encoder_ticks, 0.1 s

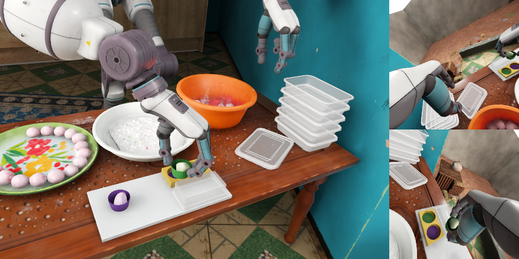R joints 93 42 -79 83 63 -38 5, 835 -164 93, 0 -1 -100, 78 62 0, 39, tips 21 27 153, 34 87 155, 9 87 154. L joints 90 50 -70 119 32 -77 67, 712 155 247, -1 0 -100, -100 0 1, 28, tips 21 -25 153, 22 -91 155, 9 -54 93. Torso joints 267. Camera 1280 -424 504, -71 46 -53, 49 87 9
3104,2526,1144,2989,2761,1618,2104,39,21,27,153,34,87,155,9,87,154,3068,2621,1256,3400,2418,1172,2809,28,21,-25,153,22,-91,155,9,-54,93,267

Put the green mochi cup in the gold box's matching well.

3114,2513,1120,3004,2832,1623,1995,25,21,30,153,34,85,155,9,85,154,3068,2621,1256,3400,2418,1172,2809,28,21,-24,153,22,-91,155,9,-54,93,267
